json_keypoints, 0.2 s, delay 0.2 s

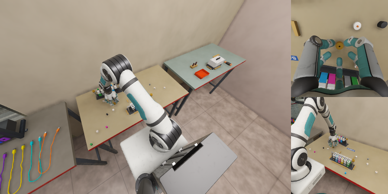R 613 140 49, -1 0 -100, 73 68 0, 49, tips 0 -32 146, 30 -10 147, 20 27 147, -19 26 147, -31 -10 146. Base. Camera 4 149 861, 49 -31 -82, -53 -85 0
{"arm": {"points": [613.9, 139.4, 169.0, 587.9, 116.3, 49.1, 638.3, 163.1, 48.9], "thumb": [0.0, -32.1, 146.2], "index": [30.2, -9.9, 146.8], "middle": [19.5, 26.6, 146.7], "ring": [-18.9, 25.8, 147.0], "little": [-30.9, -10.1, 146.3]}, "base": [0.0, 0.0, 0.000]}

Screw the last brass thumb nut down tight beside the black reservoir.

{"arm": {"points": [613.1, 140.3, 144.2, 593.5, 121.8, 24.3, 632.7, 158.1, 24.2], "thumb": [0.0, -25.2, 146.9], "index": [22.2, -6.7, 146.8], "middle": [14.7, 20.1, 146.8], "ring": [-13.1, 17.9, 147.0], "little": [-24.1, -7.5, 146.9]}, "base": [-0.2, 0.0, 0.000]}
